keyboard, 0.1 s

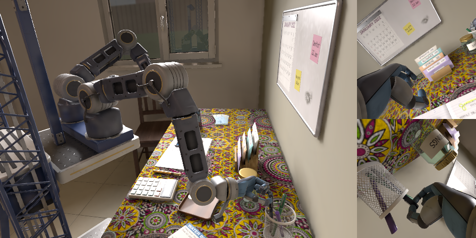R 243 483 543, 86 17 -48, 48 5 88, 3, tips 14 26 91, 16 45 92, 5 37 55, -9 35 48. L 44 433 1057, 34 87 -35, -91 39 9, 18, tips 14 -18 90, 14 -61 91, 5 -37 62, -9 -34 55. Camera 612, -3 37 93, 100 7 0

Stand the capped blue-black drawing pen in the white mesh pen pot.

R> x3
